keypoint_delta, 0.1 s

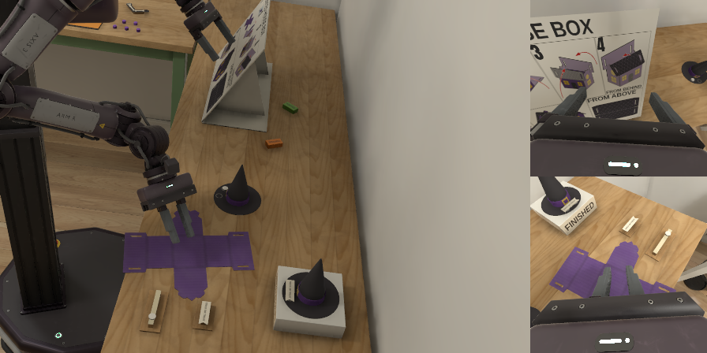R -58 888 867, 42 72 -55, -79 0 -61, 25. L -19 760 1484, 67 71 -23, -33 0 -94, 110. Base. Camera 965, 8 63 77, 99 -13 0

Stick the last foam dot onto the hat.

R490503452494499491490499496 L500500500 B500500500
